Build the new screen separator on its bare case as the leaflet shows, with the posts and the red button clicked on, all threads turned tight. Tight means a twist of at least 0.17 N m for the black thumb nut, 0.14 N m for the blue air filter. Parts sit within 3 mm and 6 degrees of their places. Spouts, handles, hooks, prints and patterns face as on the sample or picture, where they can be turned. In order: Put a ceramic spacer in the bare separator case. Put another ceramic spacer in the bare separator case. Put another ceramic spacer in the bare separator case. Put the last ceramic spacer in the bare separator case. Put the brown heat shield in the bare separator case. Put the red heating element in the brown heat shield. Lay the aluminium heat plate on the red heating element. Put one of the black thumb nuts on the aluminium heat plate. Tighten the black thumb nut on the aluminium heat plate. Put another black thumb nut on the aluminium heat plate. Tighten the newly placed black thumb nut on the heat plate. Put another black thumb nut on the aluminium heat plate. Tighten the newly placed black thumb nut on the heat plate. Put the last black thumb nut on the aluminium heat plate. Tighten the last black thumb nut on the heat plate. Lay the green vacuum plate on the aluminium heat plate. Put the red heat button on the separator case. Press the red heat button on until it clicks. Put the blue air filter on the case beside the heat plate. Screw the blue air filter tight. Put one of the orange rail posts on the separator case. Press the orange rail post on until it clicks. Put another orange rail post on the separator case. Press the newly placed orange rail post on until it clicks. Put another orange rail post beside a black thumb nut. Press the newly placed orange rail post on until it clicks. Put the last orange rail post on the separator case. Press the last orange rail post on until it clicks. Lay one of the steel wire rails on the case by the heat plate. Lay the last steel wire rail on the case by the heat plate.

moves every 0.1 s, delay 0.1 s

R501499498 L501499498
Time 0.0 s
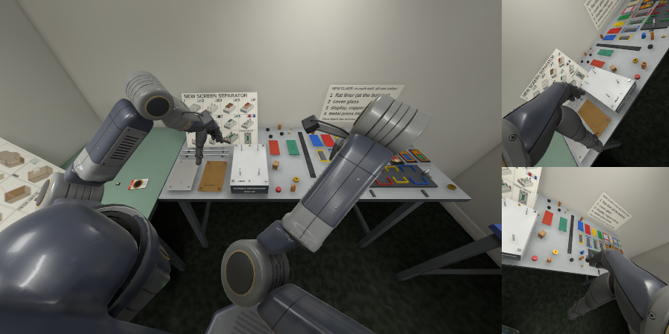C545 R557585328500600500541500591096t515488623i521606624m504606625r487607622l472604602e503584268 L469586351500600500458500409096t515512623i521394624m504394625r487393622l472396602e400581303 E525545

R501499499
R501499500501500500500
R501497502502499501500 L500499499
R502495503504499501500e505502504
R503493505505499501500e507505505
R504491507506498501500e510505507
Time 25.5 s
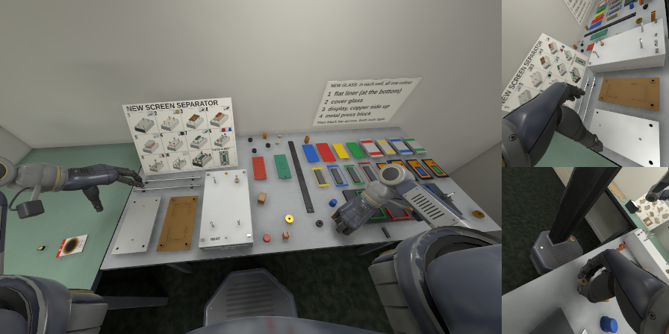C551 R585653298500600500418500442009t515533624i524555625m506558625r490540563l479539557e621590244 L403614309500600500430500428096t515512623i521394624m504394625r487393622l472396602e385602228 E494552

R493483499r500500497e503492502
R486476499m500496498r500500497l500500498e504490504
R475472499r500500497l500500498e503492507
R464472498
R456476498t502509497r500501498l500501498
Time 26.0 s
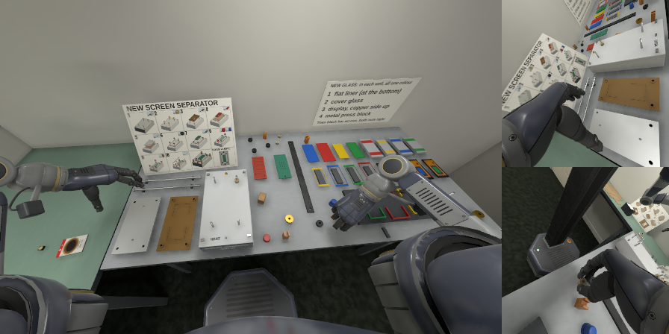C551 R576642298500600500418500442009t515533625i524555626m506558625r490540559l479539554e623587246 L403614309500600500430500428096t515512623i521394624m504394625r487393622l472396602e385602228 E494552

R451481498
R449486498e496503529
R449488498t501510497i498494498m499495498r499501499l500501499e495502533
R449489497t501512497e491503537
R448489497t502513496i498493497m500494497l500501499
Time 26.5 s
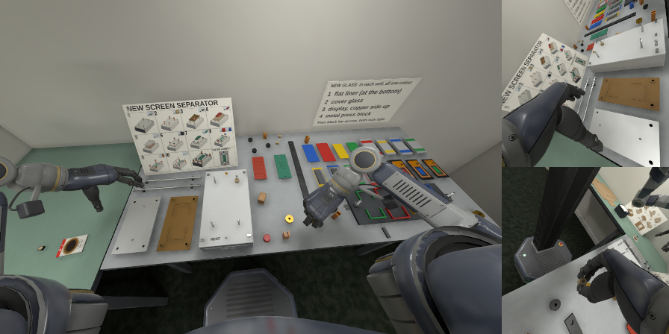C551 R549633297501600500418501442009t515533624i524555626m506558625r490541557l478541552e621588259 L403614309500600500430500428096t515512623i521394624m504394625r487393622l472396602e386602228 E494552

R447488498r500501499
R447488498
R449489498r500502499e475499547
R450489498e471495547
R449489498e466495546
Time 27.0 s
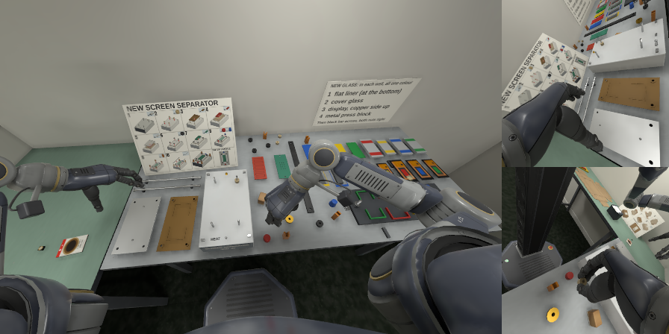C551 R521627296501600500418501442009t515533624i524555626m507558625r490543556l478542551e611589284 L403614309500600500430500428096t515512623i521394624m504394625r487393622l472396602e386602228 E494552

R449489498e460494544
R452491499e460494538
R457494499
R469499499
R481502499
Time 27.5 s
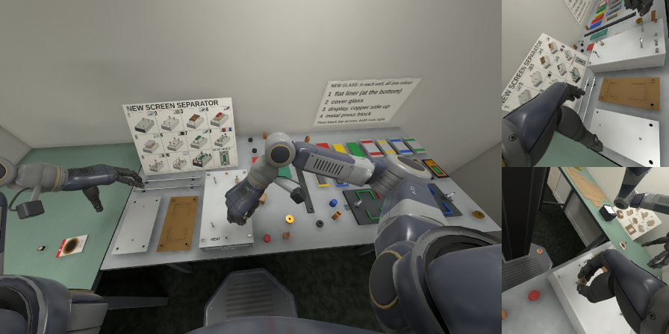C551 R495622296501600500418501442009t515533624i524555626m507558625r490543556l478542551e591586306 L403614309500600500430500428096t515512623i521394624m504394625r487393622l472396602e386602227 E494552

R492504499t501510497i498494498m499496499
R499504499t501508498i499495498m499497499
hold
hold
R501500499
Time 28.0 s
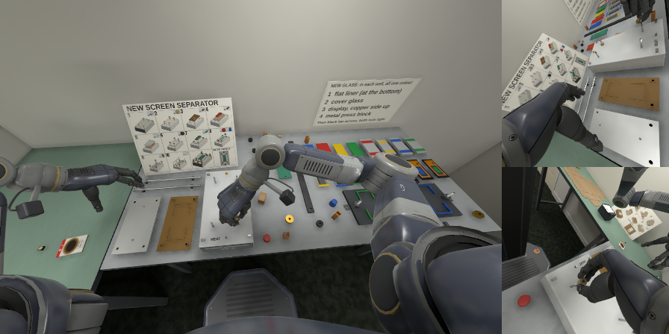C551 R491624296500600500418500443009t515533624i524555625m506558625r490543556l478542551e585587308 L403614309500600500430500428096t515512623i521394624m504394625r487393622l472396602e386602227 E494552

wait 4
R502500499
hold
hold
hold
R502500500
R502501500500499500500
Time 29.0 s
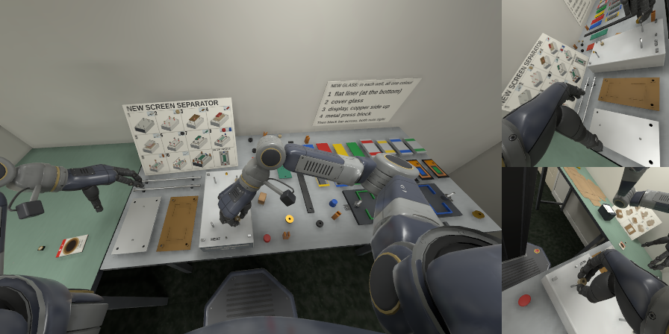C551 R491624296500600500418500442009t515533624i524555625m506558625r490543556l478542551e586587308 L403614309500600500430500428096t515512623i521394624m504394625r487393622l472396602e386602227 E494552

R502503500
R502505499499500500500
R502505500
R501504500
R501502499
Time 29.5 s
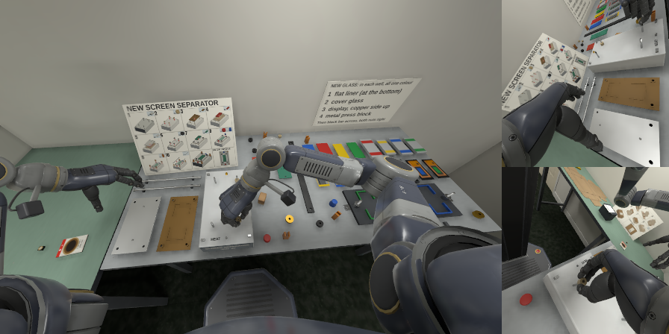C551 R492626296500600499419500442009t515533624i524555625m506558625r490543556l478542551e586588307 L403614309500600500430500428096t515512623i521394624m504394625r487393622l472396602e386602227 E494552

hold
hold
R501505499
R501510499e501502498
R501515499e501504497
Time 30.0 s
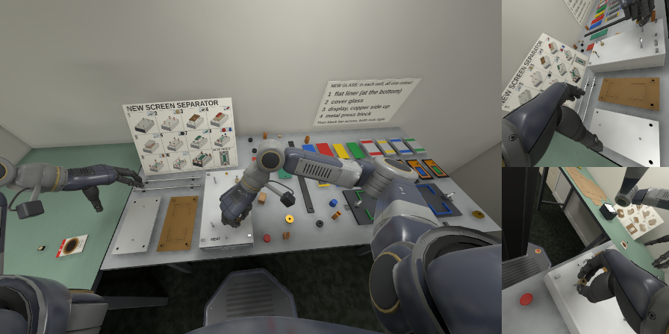C551 R492628296500600499419500442009t515533624i524555625m506558625r490543556l478542551e586589307 L403614309500600500430500428096t515512623i521394624m504394625r487393622l472396602e386602227 E494552

R501518499
R501515499
R501508499
R501503499
hold
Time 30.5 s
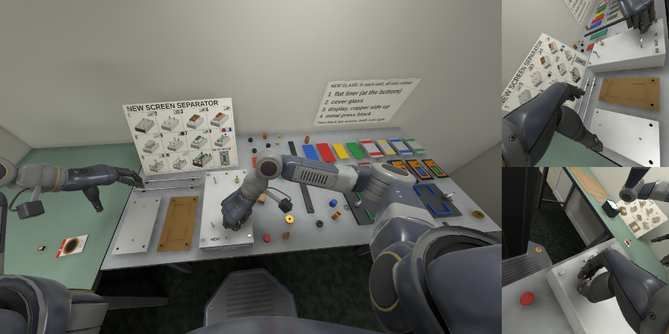C551 R492635296500600499419500442009t515533624i524555625m506558625r490543556l478542551e587592305 L403614309500600500430500428096t515512623i521394624m504394625r487393622l472396602e386602227 E494552

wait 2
Rt500504499i499497499m500498499
R501498499t499500500i500499500m500499500
R501495499t500499500i500502500m500502500
R501491499t501497500i500503500m500503500
R501484500t501496500i500504500m500504500
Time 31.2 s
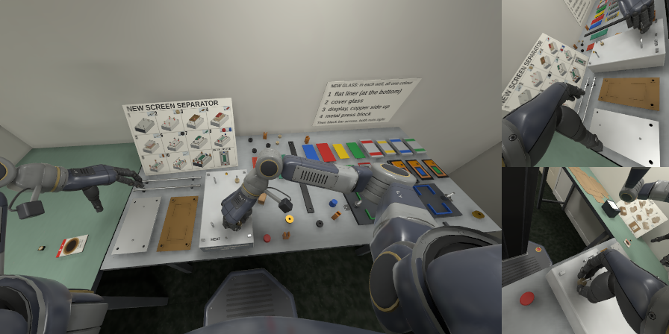C551 R492635296500600499419500442011t514531625i524556626m506559625r490543556l478542551e587592305 L403614309500600500430500428096t515512623i521394624m504394625r487393622l472396602e386602227 E494552

R502477502500501500500t500493500i500511500m500508500r500499502l500499501
R504476507500504500500t500489500i500515500m500512500r500500504l500499504e504486505
R506479513500508500500t500492500r500499504l500499503
R510487522500512500500r500497504l501499505
R513494529500515500500r500498504l500500503
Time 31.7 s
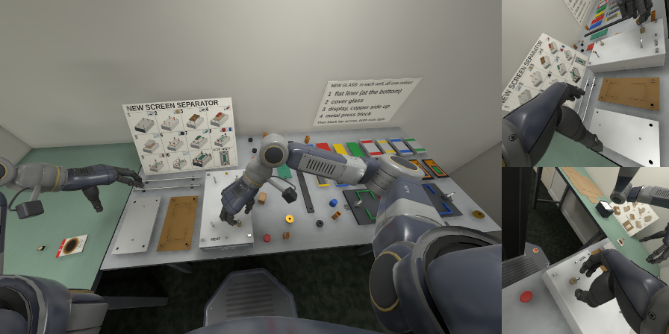C551 R493624299500600499415500447036t515521625i524572626m506572625r490542559l478540554e589586307 L403614309500600500430500428096t515512623i521394624m504394625r487393622l472396602e386602227 E494552

R514498534500518500500i499501500r500499505l500500503
R514500535501519500500
R514503535501519500500e513498491
R514504534500519500500r500500501l501500501e511497492
R515505535500519500500e508499493
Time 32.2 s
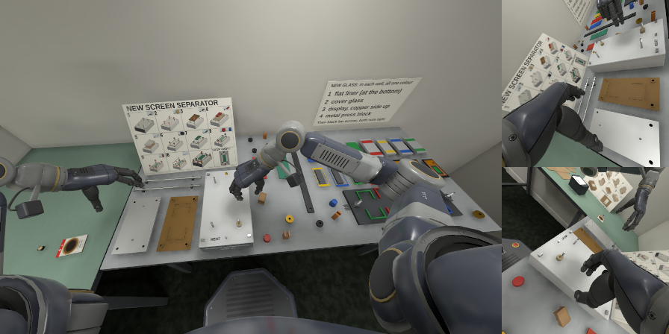C551 R500623318500600500402500478039t515519625i523574626m506573625r490540565l478540558e596586302 L403614309500600500430500428096t515512623i521394624m504394625r487393622l472396602e386602227 E494552

R515507535501518500500e507501493
R514507534501518500500l500499501e505501495
R514506534500519500500e503501497
R514506535500519500500e502501498
R515507535501519500500e501500499
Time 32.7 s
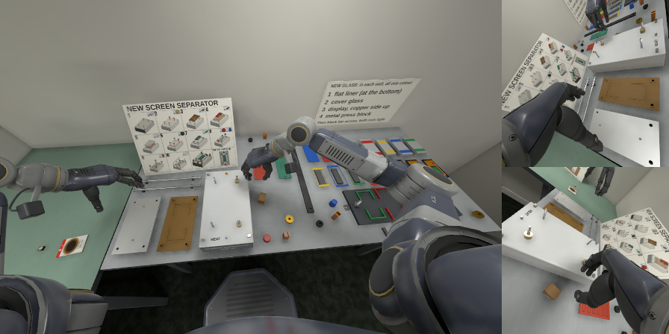C551 R507627337500600499401500513039t515519625i523574626m506573625r490540566l478539559e600586299 L403614309500600500430500428096t515512623i521394624m504394625r487393622l472396602e386602227 E494552

R514507534501518500500
R514506533501518500500
R514506533500518500500
R514506534500518500500
R514506534501519500500e495496506
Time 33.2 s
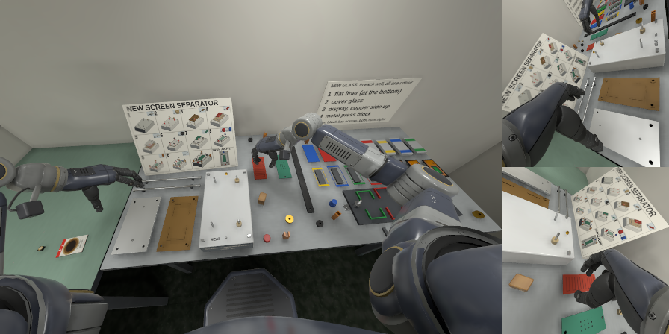C551 R515630357500600499412500547039t515519625i523574626m506573625r490540566l478539560e599587299 L403614309500600500430500428096t515512623i521394624m504394625r487393622l472396602e386602227 E494552

R514507534501519499500e494494508
R514507535501519499500e492497508
R514506535501519500500e490498509
R514506534500518500500e489496510
R514506534500518500500
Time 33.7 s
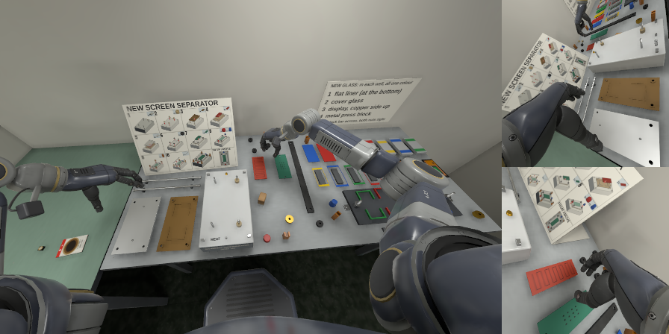C551 R523635376500600499434501575039t515519625i523574626m506573625r490540566l478539560e596585302 L403614309500600500430500428096t515512623i521394624m504394625r487393622l472396602e386602227 E494552

R514506535501519500500
R514506535501519500500
R514507534501519500500
R514508534501519499500
R513509532501517499500
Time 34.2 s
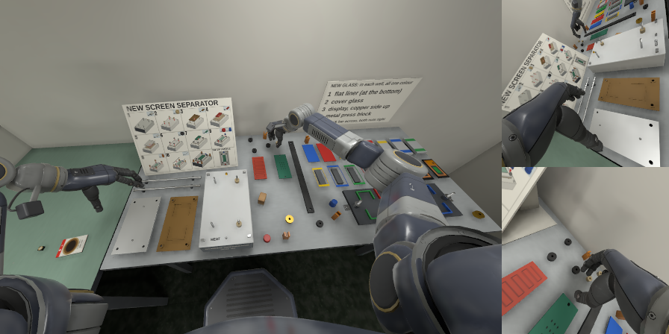C551 R530638396500600499465501593039t515519625i523574626m506573625r490540566l478539560e587584309 L403614309500600500430500428096t515512623i521394624m504394625r487393622l472396602e386602227 E494552

R512510528501515500500e474495514
R509512521501512500500
R506511514501508500500
R503509506500504500500
R502505501
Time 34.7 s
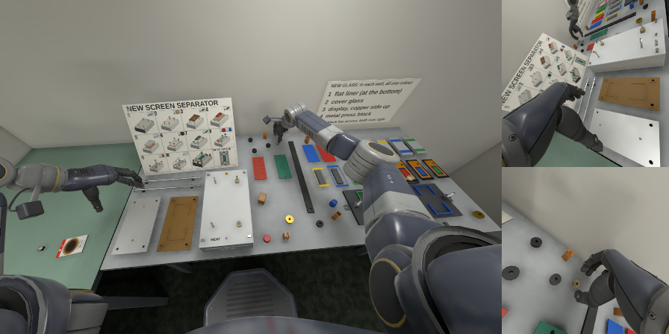C551 R535645410500600499489501599039t515519625i523574626m506573625r490540566l478539560e575583314 L403614309500600500430500428096t515512623i521394624m504394625r487393622l472396602e386602227 E494552

hold
hold
hold
R501503498t500506500i500494500m501495500
R502507498501500500500
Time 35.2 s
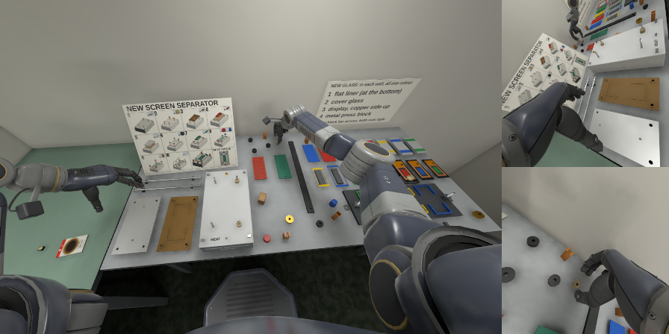C551 R536646410500600499490501600039t515519625i523574626m506573625r490540566l478539560e573583315 L403614309500600500430500428096t515512623i521394624m504394625r487393622l472396602e386602227 E494552

R503512497t500506500i500494500m500495500
R502515497t500505500i500494500m500495500
R501513498t500505500i500494500m500495500
R500507499t500505500i500494500m500495500
R501503499t500505500i500494500m500495500
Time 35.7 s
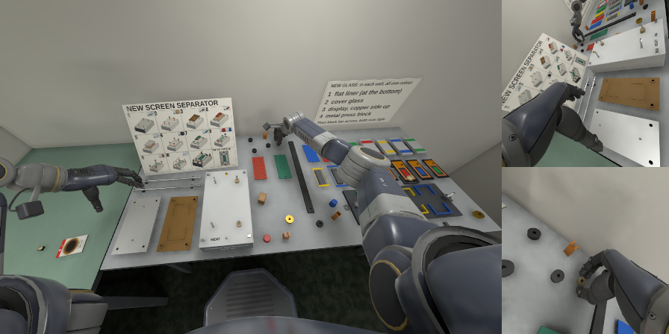C551 R536653410500600500490500600020t515529625i523563626m507564625r490540566l478539560e572586314 L403614309500600500430500428096t515512623i521394624m504394625r487393622l472396602e386602227 E494552

Rt500505500i500494500m500495500
Rt500505500i500495500m500495500
R500499498t500502499i500498499m500499499
Rt500506498i499497499m500498499r500500499l501500499
Rt501510497i499495498m500497498r500500497l501500497
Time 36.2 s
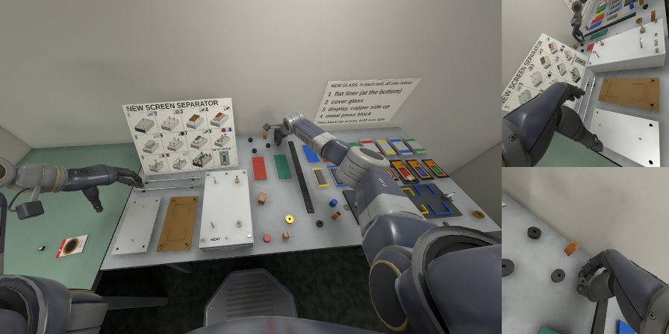C551 R536653410500600500490500600012t515532625i524558626m506559625r490540566l478539560e572587314 L403614309500600500430500428096t515512623i521394624m504394625r487393622l472396602e386602227 E494552

hold
R500496499t501510497i499494498m499495498r500500497l501500497
R499491498i499494498r500500497l501500498
R496483494500499500500l501500498
R492477489500497500500m500496499r500500497l500500498
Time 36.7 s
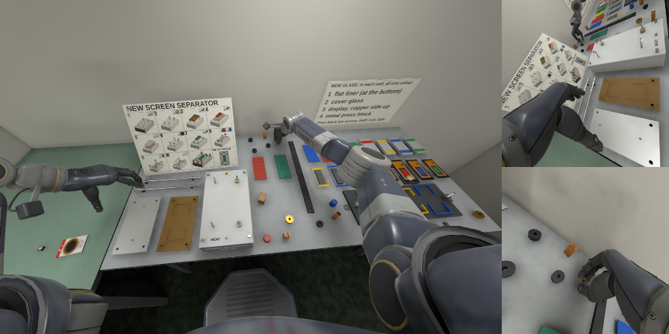C551 R536651409500600500490500600009t515534624i524558626m506559625r490540561l479539555e573586314 L403614309500600500430500428096t515512623i521394624m504394625r487393622l472396602e386602227 E494552

R486472482500495500500e516490498
R478472475500493500500r500501497l500500498e517489497
R473476469500491500500i499493498m500496498l500501498e514493497
R469481465500489500500t502511497m500495498e511495497
R467486463499489500500t502512496i498492497r499501498
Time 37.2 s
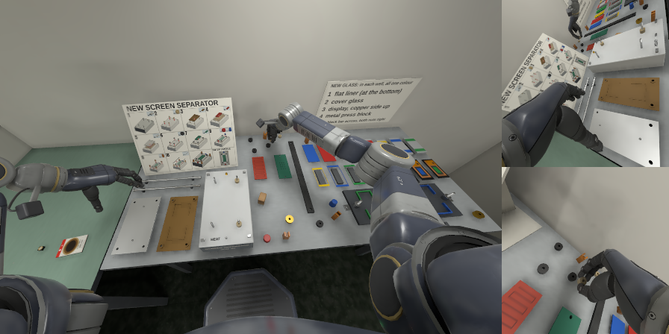C551 R524638397500600501478499597009t515534624i524558626m506559625r490541558l479540552e582582312 L403614309500600500430500428096t515512623i521394624m504394625r487393622l472396602e386602227 E494552

R466489463499489500500m500495498l500501499
R466489463500489500500r500501499
R466489462500489500500r500502499l500501499
R465490461499488501500e496497503
R464489461499488501500e495495504
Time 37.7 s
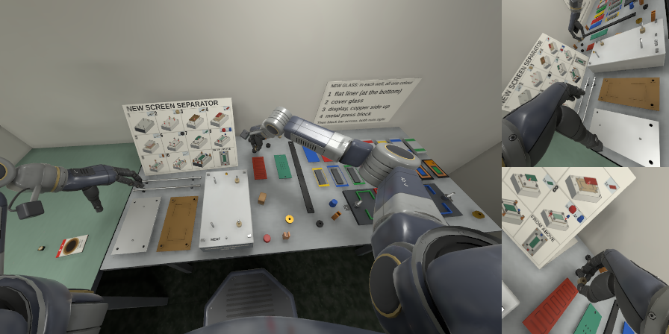C551 R505632377501600501458500591009t515534624i524557626m506558625r490542556l478541551e584581311 L403614309500600500430500428096t515512623i521394624m504394625r487393622l472396602e386602227 E494552

R465489461500488500500e492496505
R466490462500488500500e488497506
R466490463499489500500e486496507
R466489462499489500500e483496508
R466489462500489500500e482495508
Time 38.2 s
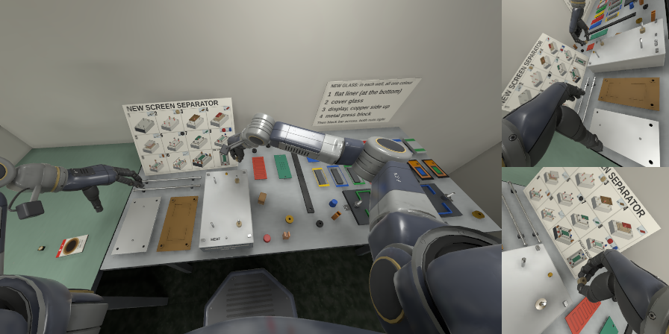C551 R486626356501600500439500579009t515534624i524557626m506558625r490543556l478541551e579579314 L403614309500600500430500428096t515512623i521394624m504394625r487393622l472396602e386602227 E494552

R467490463500489500500
R470493466500490500500
R474496470499491501500
R481499478499493501500
R488502486500496500500
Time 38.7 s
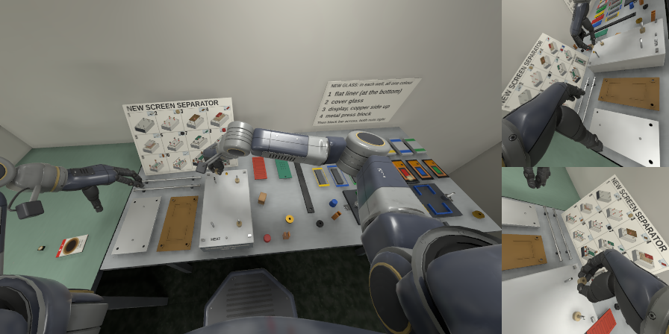C551 R470622340500600500426500567009t515534624i524557626m506558625r490543556l478541551e569578318 L403614309500600500430500428096t515512623i521394624m504394625r487393622l472396602e386602227 E494552

R495504493500498500500
R499504497
hold
hold
hold
R502501500
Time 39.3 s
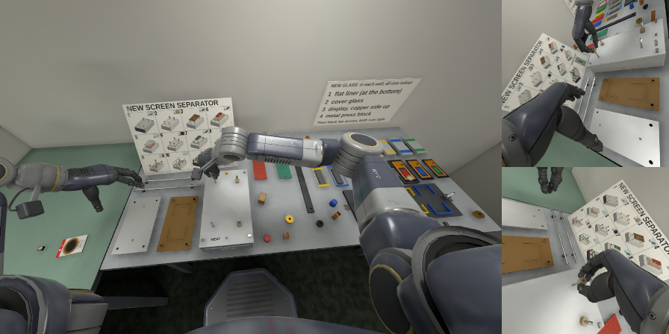C551 R467624336500600500423501564009t515534624i524557626m506558625r490543556l478541551e566579318 L403614309500600500430500428096t515512623i521394624m504394625r487393622l472396602e386602227 E494552

R502502501501500501500
R502503501
R502505499e501499500
R501505499e500499500
R501504500
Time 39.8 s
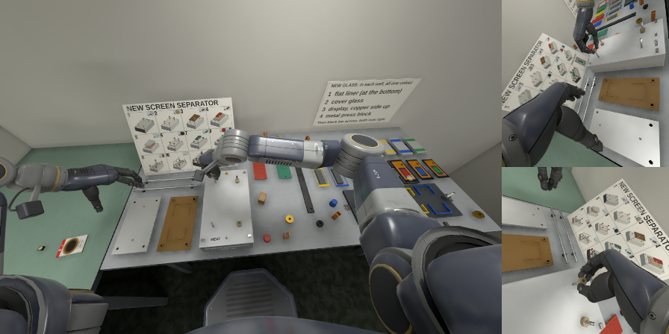C551 R467626336500600500423500564009t515534624i524557626m506558625r490543556l478541551e567579318 L403614309500600500430500428096t515512623i521394624m504394625r487393622l472396602e386602227 E494552

hold
hold
hold
R501504499
R501510498
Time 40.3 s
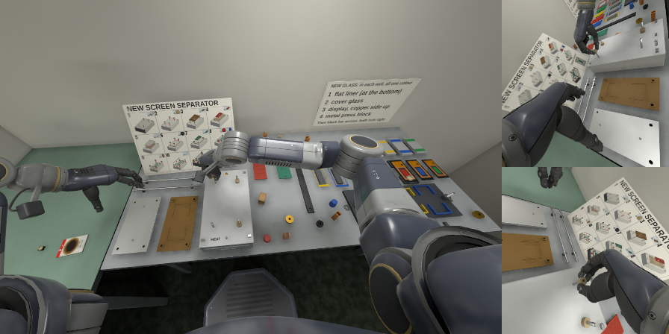C551 R467627337500600500423499564009t515534624i524557626m506558625r490543556l478541551e567580317 L403615309500600500430500428096t515512623i521394624m504394625r487393622l472396602e386602227 E494552

R501516499
R501518500
R501514499
R501508499
hold
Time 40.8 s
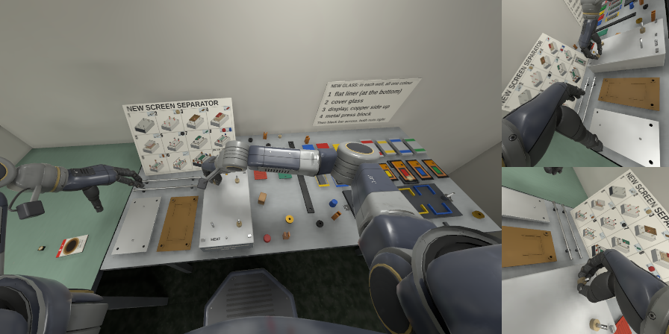C551 R467635336500600500423499564009t515534624i524557626m506558625r490543556l478541551e567585316 L403615309500600500430500428096t515512623i521394624m504394625r487393622l472396602e386602227 E494552

hold
R501500499
hold
Rt502509498i499494498m500496499
R501499499t501503499i500498499m500499499
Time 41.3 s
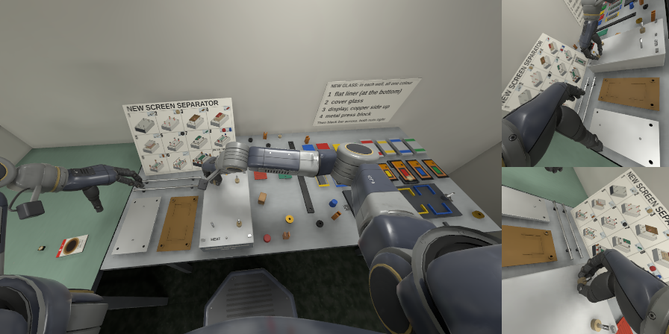C551 R467636337500600500423499564009t515534624i524557625m506558625r490543556l478541551e567585316 L403615309500600500430500428096t515512623i521394624m504394625r487393622l472396602e386602227 E494552

R501498499t500499500i500501500m500501500
R501493499t500498500i500502500m500503500
R501487499t500497500i499503500m500504500
R501477499t500496500i500504500m500504500e500485505
R501470499t500494500i500509500m500507500r500498504l500499504
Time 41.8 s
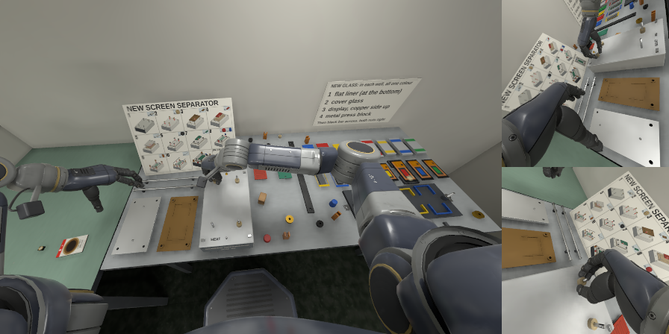C551 R467632336500600500423500564015t515531624i524560625m506562625r490543556l478541551e567584316 L403614309500600500430500428096t515512623i521394624m504394625r487393622l472396602e386602227 E494552

R501473499r500499504l500499503
R501482499r500498507l501498505
R501491499l500500503
Rr500500503l500500503
Rr500500502l500500502
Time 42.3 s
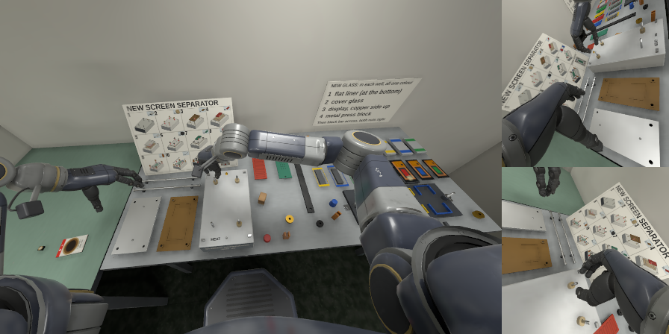C551 R467622336500600500423499564028t515525624i524569626m506568625r490541563l478540557e567577318 L403614309500600500430500428096t515512623i521394624m504394625r487393622l472396602e386602227 E494552

Rr500500502
Rl501500501 B501500500
Rr500500502l501500501 B508499500
B521499500
Rl500499501 B532498500
B537498500
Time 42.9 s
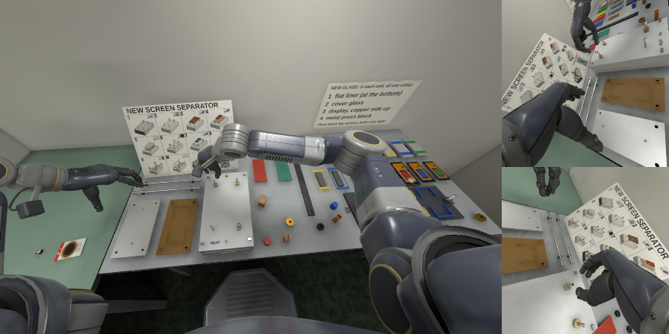C551 R467621338500600501423499564028t515525624i524569626m506568625r490540566l479540559e567578319 L403614310500600501430500428096t515512623i521394624m504394625r487393622l472396602e386602228 E494552

B535497500
B525498500
B510499500
hold
hold
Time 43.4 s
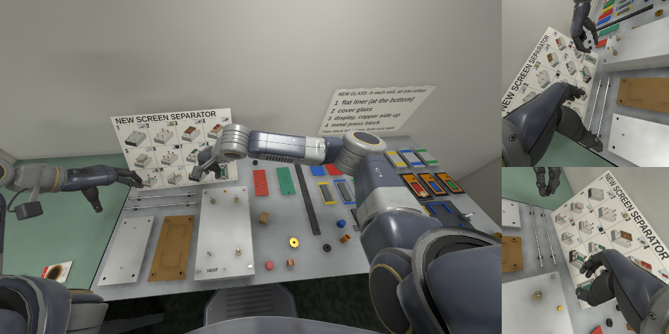C552 R467622335500600500423500564028t515525624i524569626m506568625r490540566l478539559e567577315 L403615308500600499430499429096t515512623i521394624m504394625r487393622l472396602e386602224 E494552

hold
hold
hold
hold
hold
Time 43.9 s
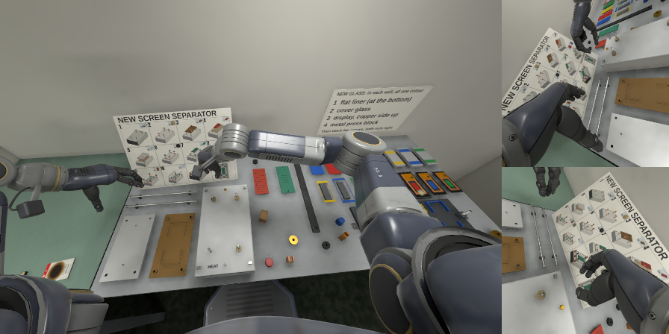C551 R467622336500600500423500564028t515525624i524569626m506568625r490540566l478539559e567577317 L403615309500600500430500428096t515512623i521394624m504394625r487393622l472396602e386602227 E494552

hold
hold
R503500502500502500500t500496500i500504500m500505500
R507500505500504501500t500494500i500505500m500506500
R512500508499507502500t500495500
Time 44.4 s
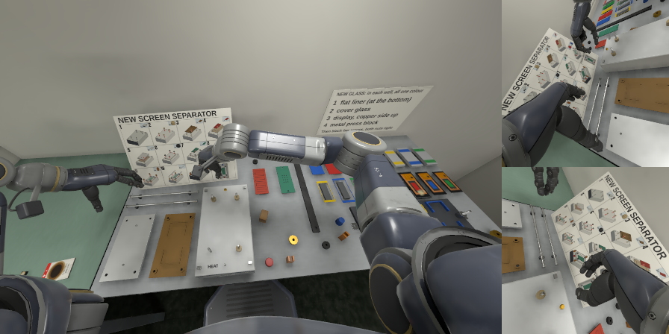C551 R468622337500600500424499565032t515523624i524571626m506571625r490540566l478539559e567577318 L403614309500600500430500428096t515512623i521394624m504394625r487393622l472396602e386602227 E494552

R517499512499511502500
R521500516500515502500
R524501519500517502500
R525501520499517502500e513501496
R525501521499517503500
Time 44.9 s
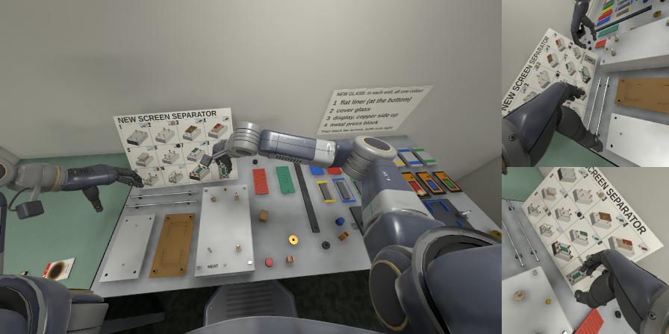C551 R478622346496600500443498582039t515520624i524573626m506574625r490540566l478539559e573580316 L403614309500600500430500428096t515512623i521394624m504394625r487393622l472396602e386602227 E494552

R526502520500518503500
R525503520500518503500
R525504520501517502500
R525505520501518502500e508505495
R525506520501518502500e507503496
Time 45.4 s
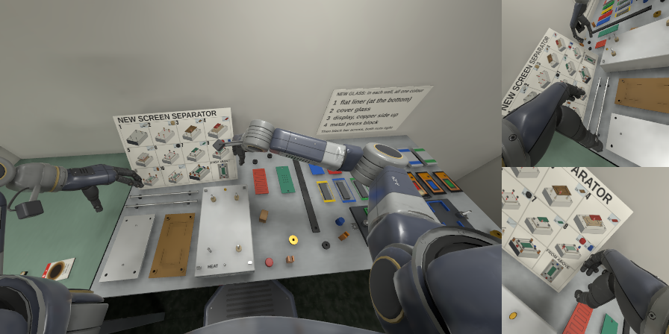C551 R491624357490600502473496596039t515520624i524574626m506574625r490540566l478539559e579583313 L403614309500600500430500428096t515512623i521394624m504394625r487393622l472396602e386602227 E494552

R526507520501518502500e506504496
R525508519501517503500
R525508520501517503500
R526508520501518502500
R525508520501518502500
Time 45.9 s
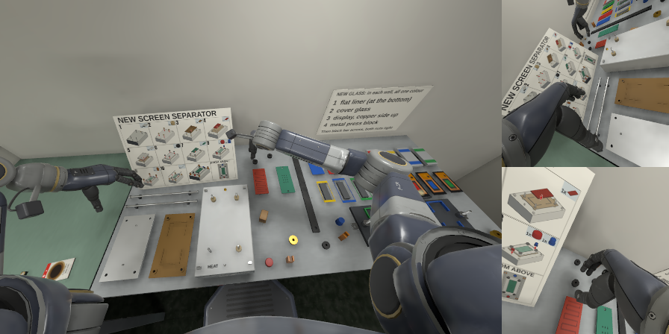C551 R504628369487599507507494600039t515520624i524574626m506574625r490540566l478539559e583586310 L403614309500600500430500428096t515512623i521394624m504394625r487393622l472396602e386602227 E494552

R525508520502518502500e499504499
R525508520502518502500e499503499
R525508520502518502500e496504500
R524508519502518502500e495504500
R524507519503517502500e495503501
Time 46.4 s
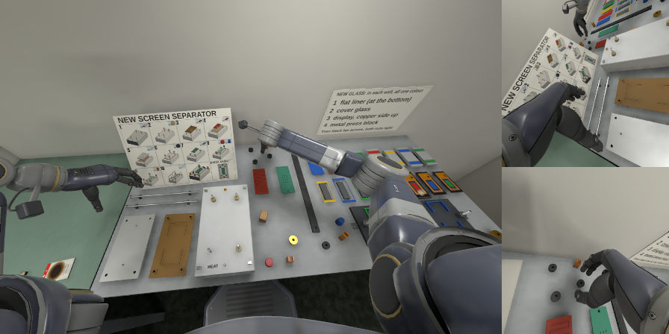C551 R518633381487598514541492591039t515520624i524574626m506574625r490540566l478539559e582589309 L403614309500600500430500428096t515512623i521394624m504394625r487393622l472396602e386602227 E494552

R524507520503517501500
R524508520502518501500
R524508519502518501500
R524509519503518501500
R524510519503517501500
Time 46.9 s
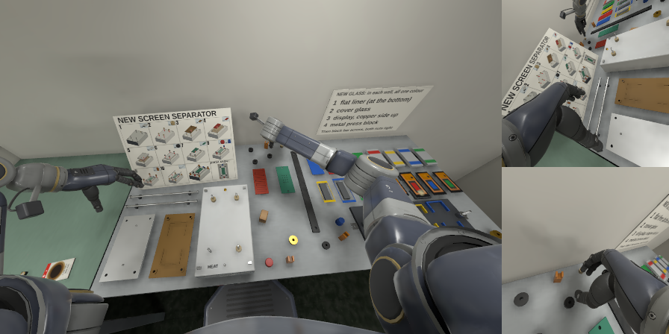C551 R529637392490597522566491574039t515520624i524574626m506574625r490540566l478539559e578591310 L403614309500600500430500428096t515512623i521394624m504394625r487393622l472396602e386602227 E494552

R522511518503516501500
R519512515503514501500
R514512511502510500500e487498505
R510511507501507500500
R505507503
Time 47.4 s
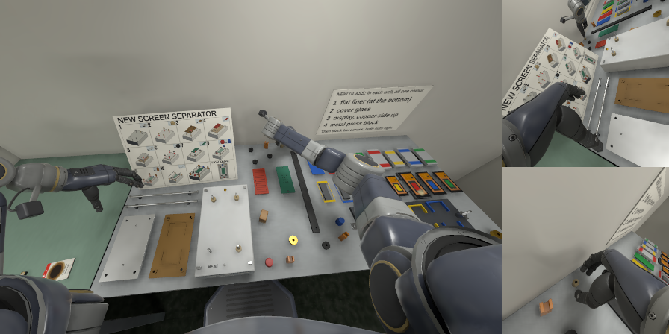C551 R541645402495596528585489552039t515520624i524574626m506574625r490540566l478539559e571591312 L403614309500600500430500428096t515512623i521394624m504394625r487393622l472396602e386602227 E494552

R502505500
hold
hold
hold
hold
R500504500t500505500i500495500m500496500
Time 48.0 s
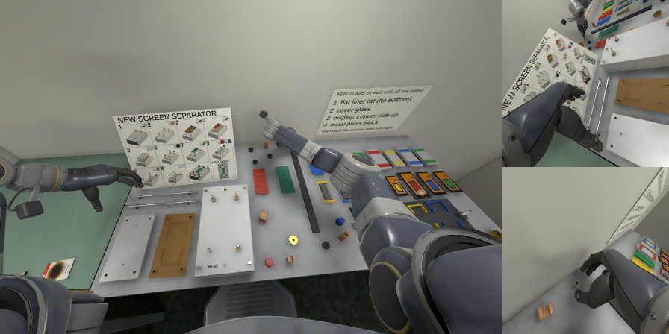C551 R541647402496596528586489550039t515520624i524574626m506574625r490540566l478539559e569592312 L403614309500600500430500428096t515512623i521394624m504394625r487393622l472396602e386602227 E494552

R500508501i500494500m500495500
R500512502t500505500m500495500
R501514503t500504499i499497499m500498499r500500499
R500512502t501516496i499492498m500493498r500500497l501501498
R500507501t500504499i500497499m500498499r500500499l501500500
